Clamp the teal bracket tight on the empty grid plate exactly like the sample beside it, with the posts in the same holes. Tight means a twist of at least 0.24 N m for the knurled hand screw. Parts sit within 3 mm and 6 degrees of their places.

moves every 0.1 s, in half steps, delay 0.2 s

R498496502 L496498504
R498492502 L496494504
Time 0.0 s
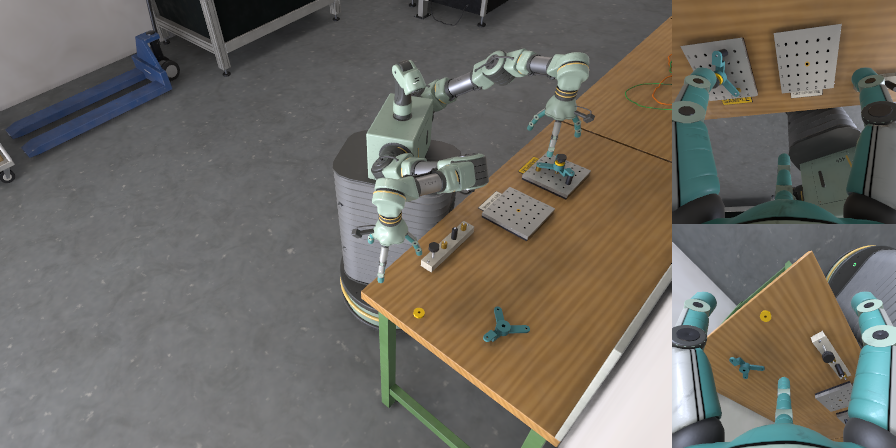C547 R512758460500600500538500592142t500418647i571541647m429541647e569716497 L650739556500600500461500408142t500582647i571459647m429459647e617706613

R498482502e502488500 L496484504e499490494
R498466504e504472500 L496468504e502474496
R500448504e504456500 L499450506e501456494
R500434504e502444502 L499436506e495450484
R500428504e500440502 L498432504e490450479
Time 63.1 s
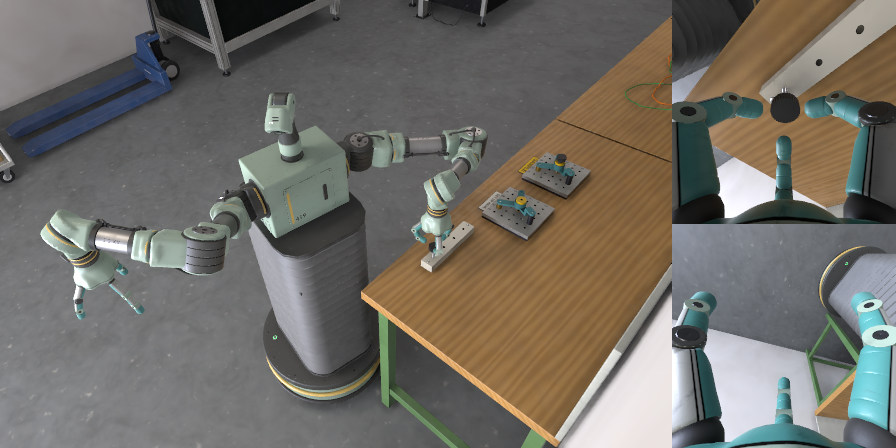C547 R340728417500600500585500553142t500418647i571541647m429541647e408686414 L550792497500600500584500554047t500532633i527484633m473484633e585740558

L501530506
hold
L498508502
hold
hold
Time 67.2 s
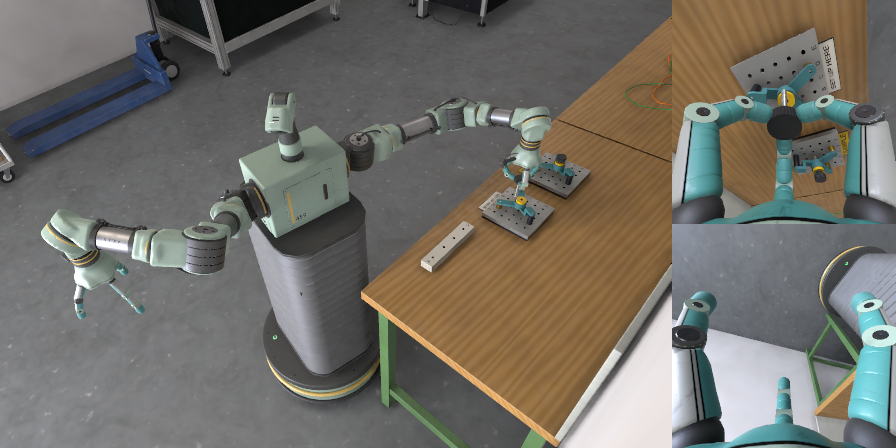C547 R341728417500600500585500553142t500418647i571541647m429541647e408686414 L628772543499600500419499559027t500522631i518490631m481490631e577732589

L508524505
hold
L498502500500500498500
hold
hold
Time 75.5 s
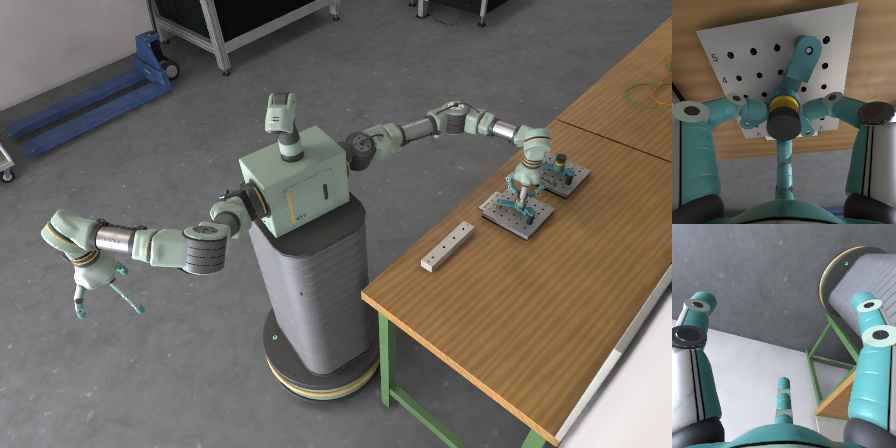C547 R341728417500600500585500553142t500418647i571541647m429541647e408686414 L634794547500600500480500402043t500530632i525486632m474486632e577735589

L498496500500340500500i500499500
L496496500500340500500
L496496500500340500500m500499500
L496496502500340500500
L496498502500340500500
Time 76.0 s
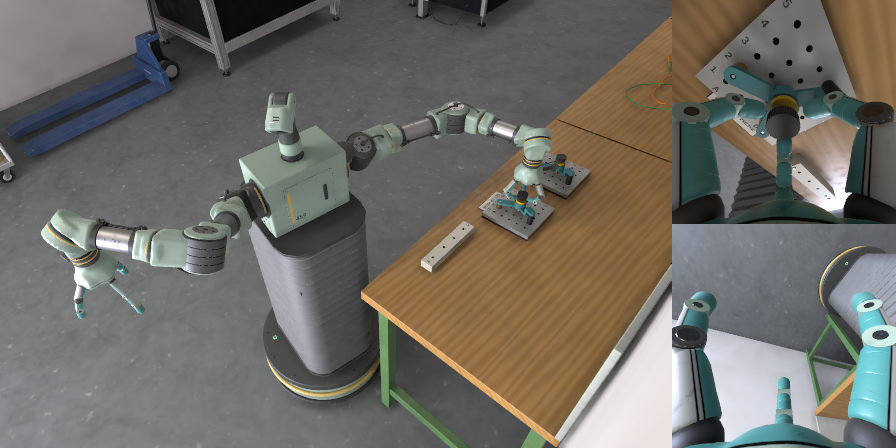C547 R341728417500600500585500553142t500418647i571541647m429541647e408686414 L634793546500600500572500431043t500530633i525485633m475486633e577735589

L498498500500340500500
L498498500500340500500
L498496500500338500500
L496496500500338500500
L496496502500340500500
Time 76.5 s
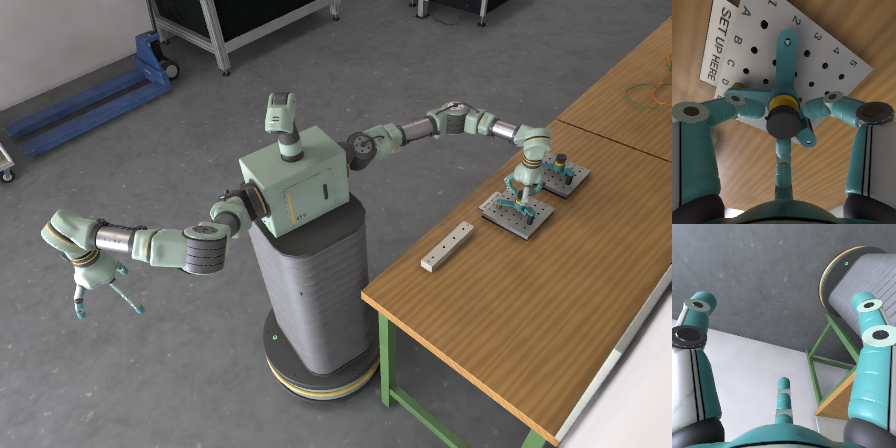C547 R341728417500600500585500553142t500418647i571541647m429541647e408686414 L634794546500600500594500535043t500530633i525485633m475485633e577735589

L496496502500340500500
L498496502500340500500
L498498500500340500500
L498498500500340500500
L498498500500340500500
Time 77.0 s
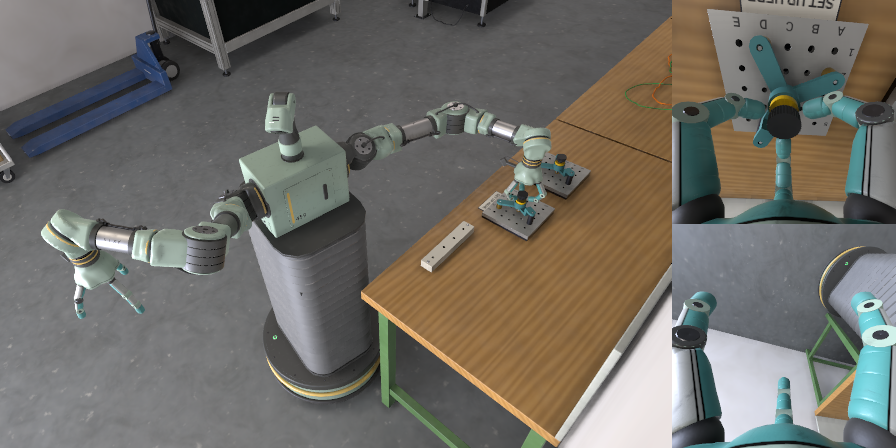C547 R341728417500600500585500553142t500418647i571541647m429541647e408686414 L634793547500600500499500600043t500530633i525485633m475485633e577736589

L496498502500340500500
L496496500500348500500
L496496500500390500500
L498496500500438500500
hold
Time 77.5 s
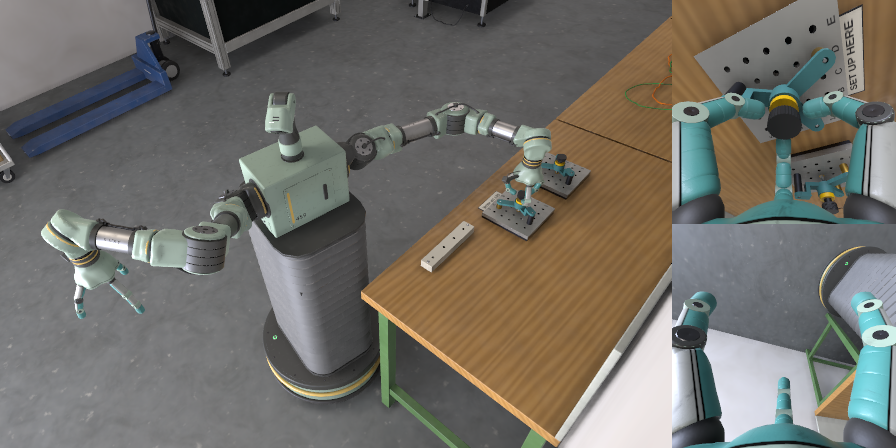C547 R341728417500600500585500553142t500418647i571541647m429541647e408686414 L634793547500600500412500548043t500530633i525485633m475485633e577736589

hold
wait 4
L494496501
hold
hold
hold
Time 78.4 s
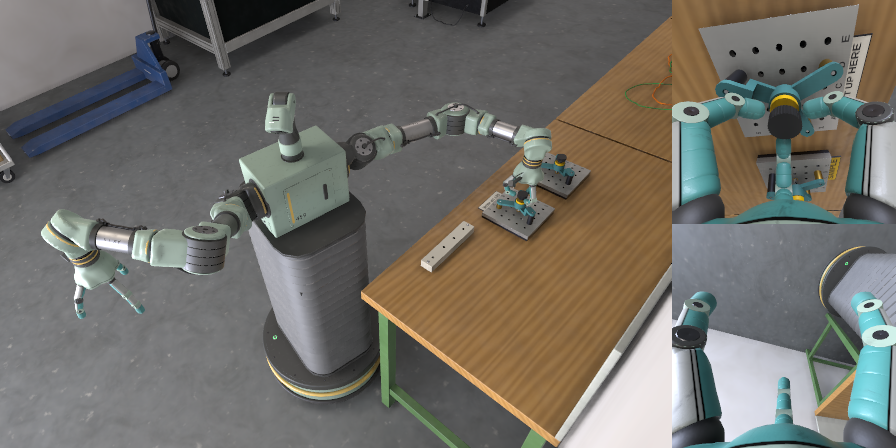C547 R341728417500600500585500553142t500418647i571541647m429541647e408686414 L634793546500600500408500539043t500530633i525485633m475485633e577736589

hold
Lt500494500i493505500m507505500
L496498502500504500500i491506500m509506500
L496498502500510500500t500495500i496503500m504503500
L496498500500522500500t500497500i496502500m500500499
L496498500500560500500t500497500i500500499
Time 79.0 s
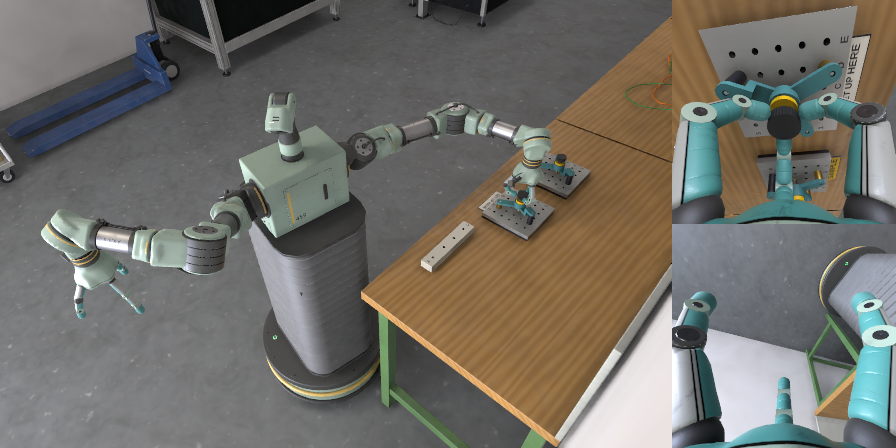C547 R341728417500600500585500553142t500418647i571541647m429541647e408686414 L634793547500600500409500541031t500524633i520489633m480488634e577736589

L496496500500602500500t500497500
L498496500500636500500t500499499i496503498m505502498
L498496500500652500500t500495496i489507493m512506493
L498496500498656500500t500490492i483510488m518510488
L498496500498658500500t500487491i481511486m520510486
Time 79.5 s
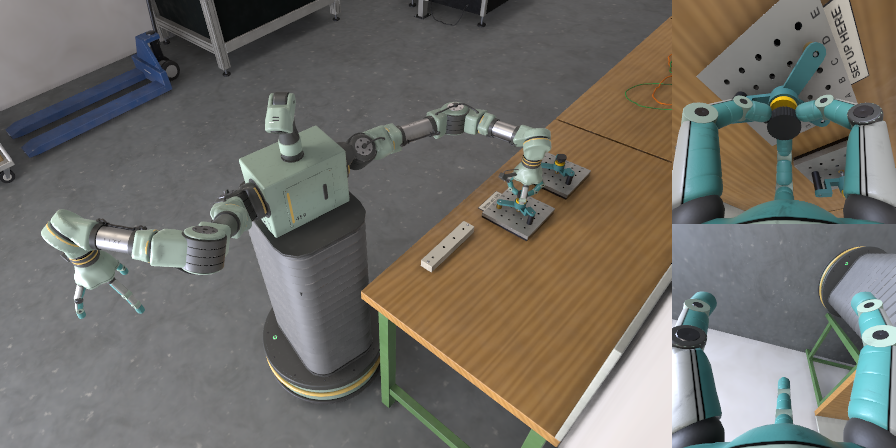C547 R341728417500600500585500553142t500418647i571541647m429541647e408686414 L634793546500600500453500588029t500522632i518489632m479489632e577736589

L498494500500658500500t500487492i482510487m519509487
L498494500500658498500m519509488
L498494500500658498500m518509488
L498494500500658500500i481509488
L496494500500658500500
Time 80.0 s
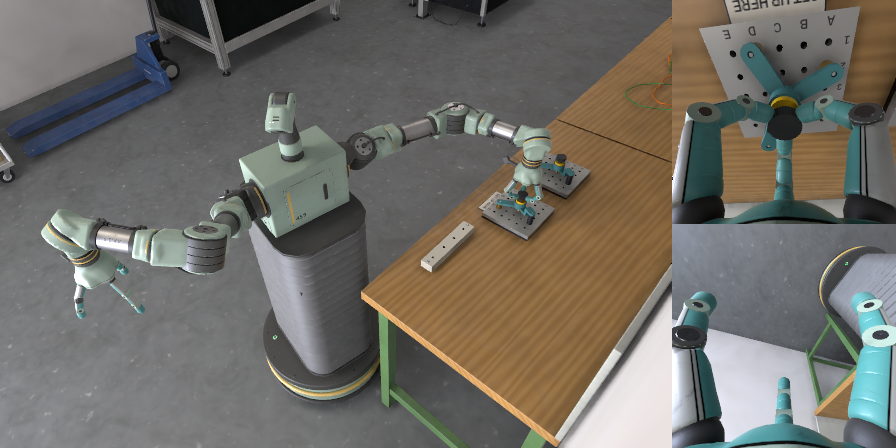C547 R341728417500600500585500553142t500418647i571541647m429541647e408686414 L634794547500600500548500588027t500522631i518491631m481490631e577736589

L496494498500658500500
L496494498500658500500
L496494498500658500500
L496494498500658500500
L496494498498658500500
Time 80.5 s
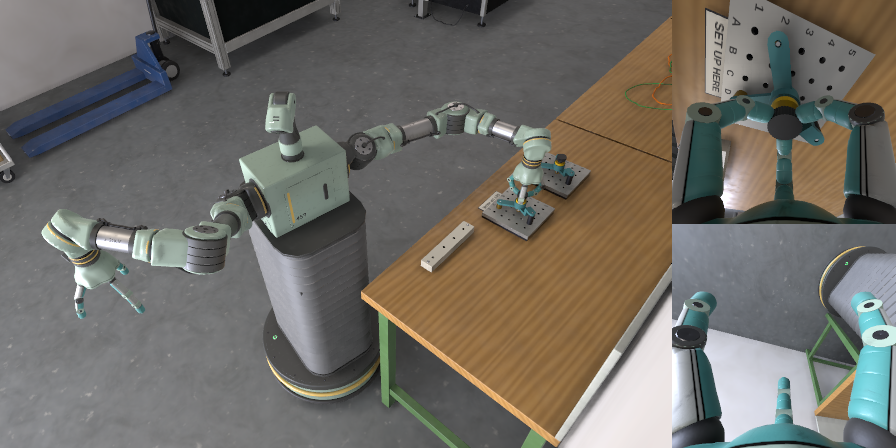C547 R341728417500600500585500553142t500418647i571541647m429541647e408686414 L634794547500600500599500486027t500522631i518490632m481489631e577736589

L496494498498658500500
L494494499498658500500
L494494499500658500500
L494494499500658500500
L494494499500658500500
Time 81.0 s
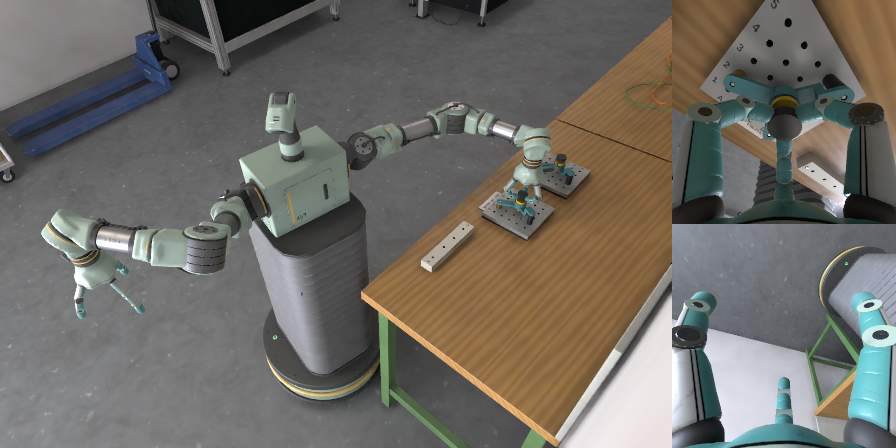C547 R341728417500600500585500553142t500418647i571541647m429541647e408686414 L634794547500600500532500405027t500522631i518490632m481489632e577735589

L494494499500658500500
L494494499500658500500
L494494499500658500500
L494494501500658500500
L494494501500650500500
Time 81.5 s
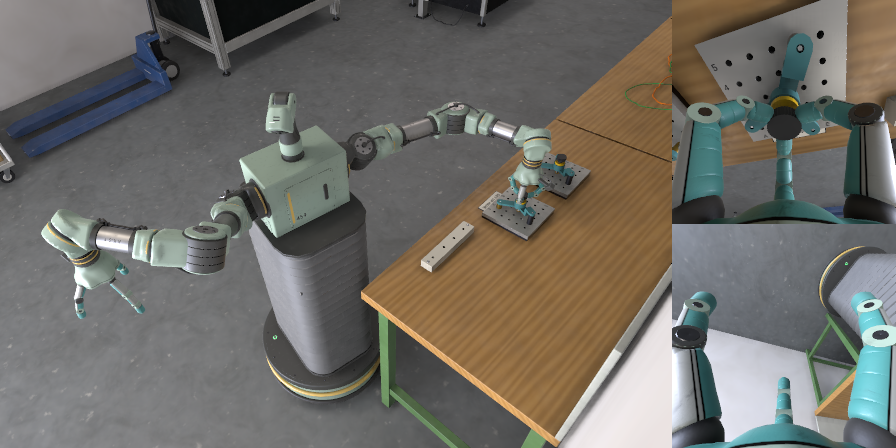C547 R341728417500600500585500553142t500418647i571541647m429541647e407686414 L634794546500600500430500428027t500521631i518490632m481489632e577735589

L494494501500610500500
L494494501500562500500
Lt500489493i482508487m517510488
hold
hold
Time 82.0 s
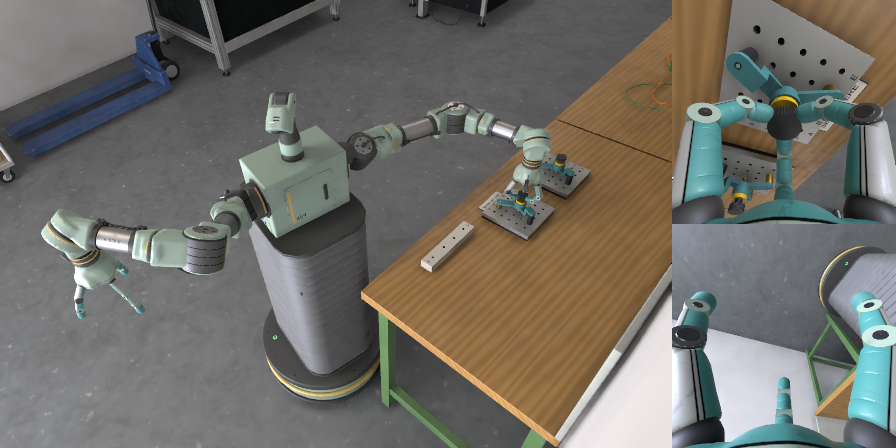C547 R341728417500600500585500553142t500418647i571541647m429541647e407686414 L634794546500600500401500490027t500521631i518490632m481489632e577735589

hold
L496494502500494500500t500494497i490505495m510505495
L496494502500482500500t500501500i499500500m501500500
L496494502500442500500t500502500i501500500m499500500
L496496502500396500500t500503500i502499500m498499500
L496498502500362500500t500503500i502498499m497499499
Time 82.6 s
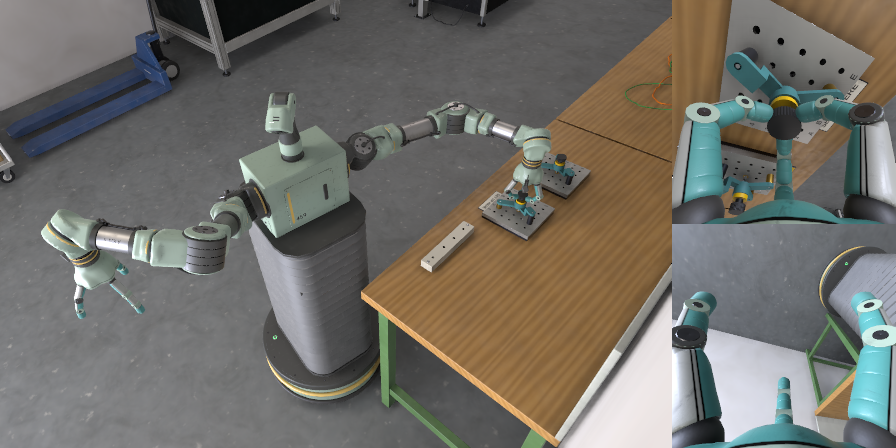C547 R341728417500600500585500553142t500418647i571541647m429541647e407686414 L634794546500600500402500482030t500523632i519489633m479488633e577735589

L496498502500346500500t500505500i505496499m495498499
L496498502500342500500i505496500m496498500
L498498502500340500500t500503500
L498498502500340500500t500502501
L498498502500338500500
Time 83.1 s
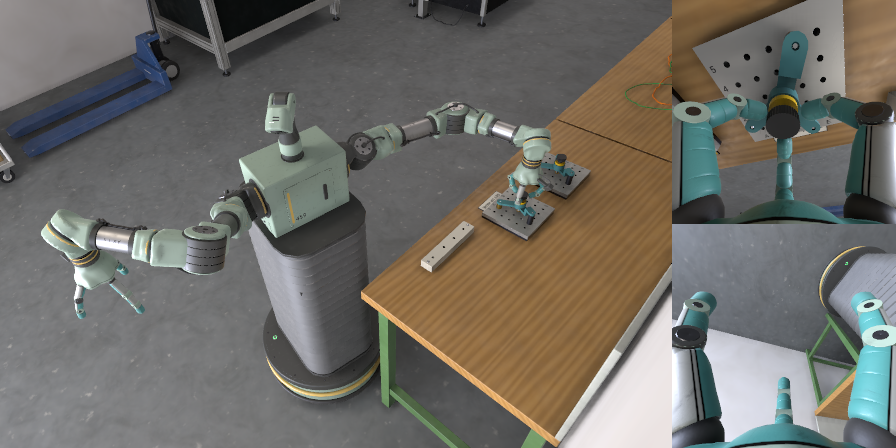C547 R341728417500600500585500553142t500418647i571541647m429541647e408686414 L634794547500600500464500407042t500528632i525485632m474486632e577736589

L498498500500340500500
L498498500500340500500
L496498500500340500500
L496496500500340500500
L496496500502340500500
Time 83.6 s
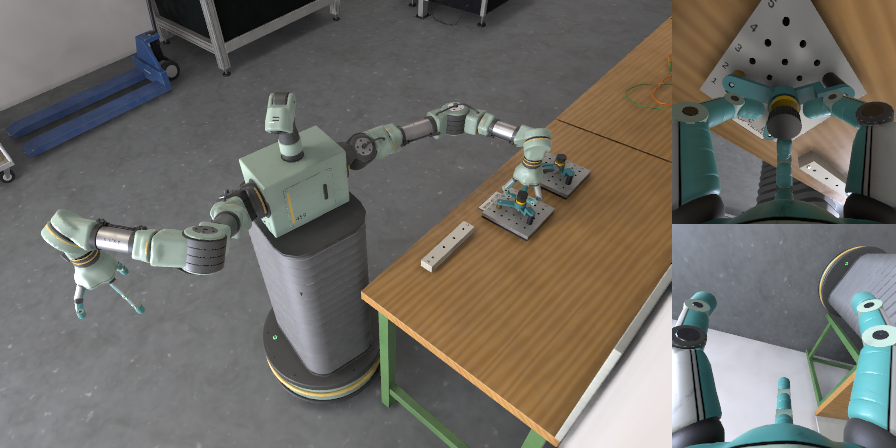C547 R341728417500600500585500553142t500418647i571541647m429541647e408686414 L634794547500600500568500427044t500530633i526485632m474486632e577736589

L498496502502340500500
L498496500502340500500
L498498500500340498500
L496498500500340498500
L496498500500340500500
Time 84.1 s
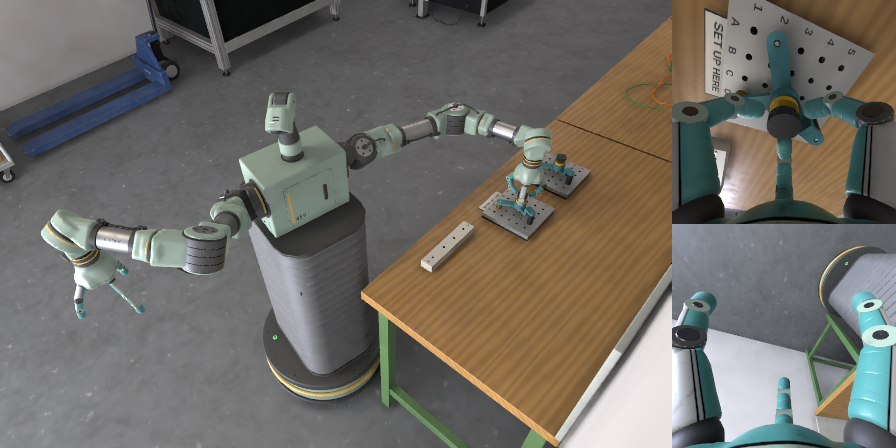C547 R341728417500600500585500553142t500418647i571541647m429541647e408686414 L634794547500600500598500519044t500530633i526485632m474486632e577736589

L496496502500340500500
L496496502500338500500
L498496502500340500500e502498498
L498498500500340500500
L498498500500340500500
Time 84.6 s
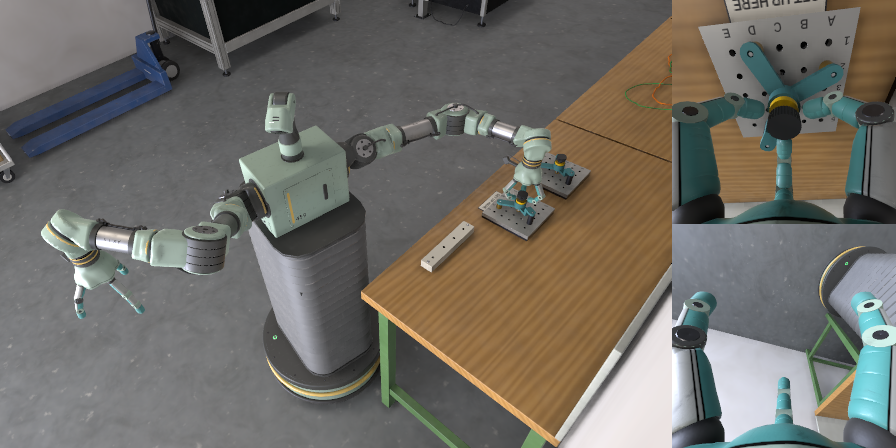C547 R341728417500600500585500553142t500418647i571541647m429541647e408686414 L634794547500600500526500597044t500530633i526485632m474486632e577736589

L496498500500340500500
L496498500500340500500
L496496502500348500500
L496496502500388500500
hold
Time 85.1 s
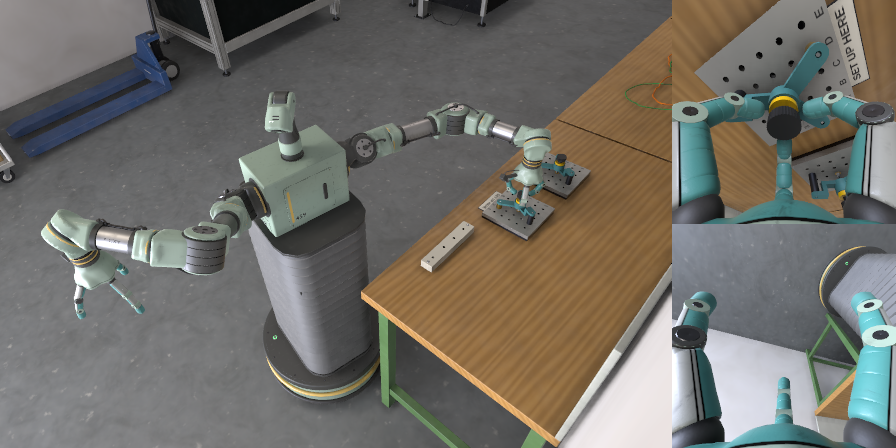C547 R341728417500600500585500553142t500418647i571541647m429541647e408686414 L634794547500600500418500558044t500530633i526485632m474486632e577736589

hold
L498496500
hold
L498496500500500498500
hold
hold
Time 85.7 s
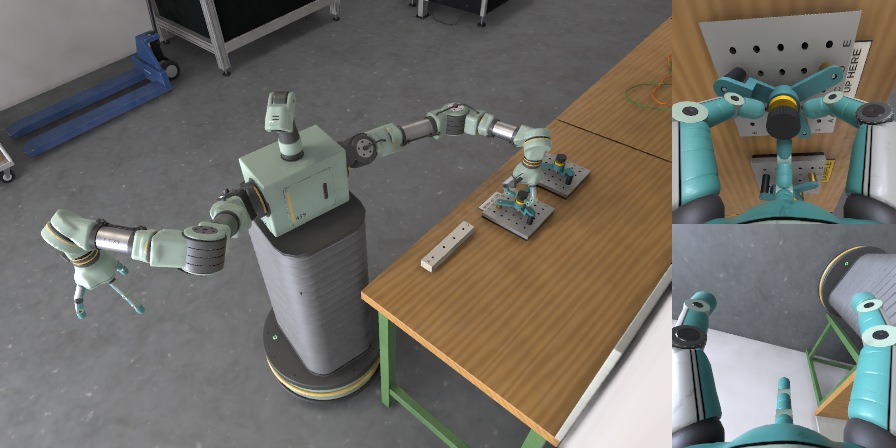C547 R341728417500600500585500553142t500418647i571541647m429541647e408686414 L634794547500600500406500533044t500530633i526485632m474486632e577736589

hold
L496498502500502500500t500494500i493504500m507504500
L496498500500504500500i491506500m509505500
L496498500500510500500t500495500i494504500m506503500
L496496500500520500500t500497500i496503500m504502500
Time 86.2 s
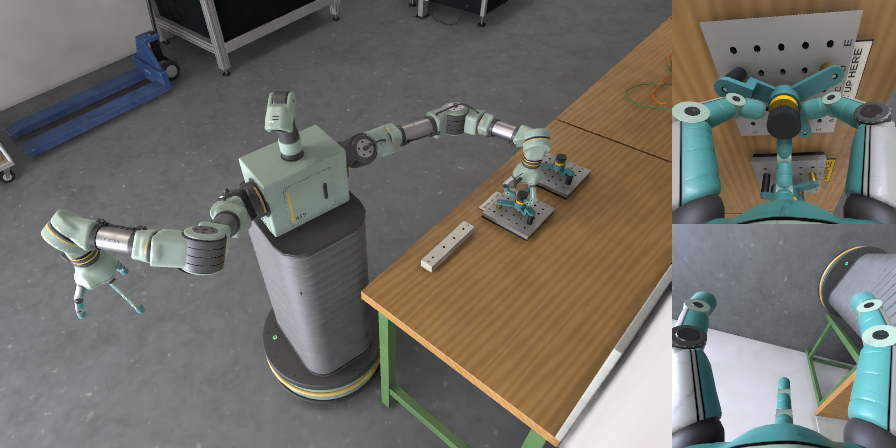C547 R341728417500600500585500553142t500418647i571541647m429541647e408686414 L634794547500600500406500534034t500525633i521488633m479488633e577736589

L496496500500560500500t500497500i500500499m500499500
L496496502500604500500t500500499i496503498m505502498
L496498502500638500500t500495495i488507492m512506492
L498498502500654500500t500489492i482511486m519510486
L496496502500658500500t500488492i481512485m520510485
